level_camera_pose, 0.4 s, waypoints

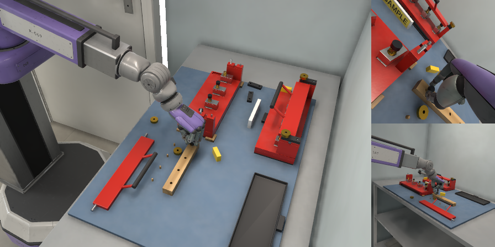R 18 764 714, -5 99 -14, 94 0 -33, 0, tips 15 38 122, 16 64 122, 6 33 81, -8 29 72, -17 30 62. Base. Camera 820, 0 69 72, 100 0 0
R505691429495599486594500467000t500500500i500500500m500500500r500500500l500500500 B500500500

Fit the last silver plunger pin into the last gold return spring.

R505683429495599486594500467001t501510496i501492498m500499493r500499494l500500495
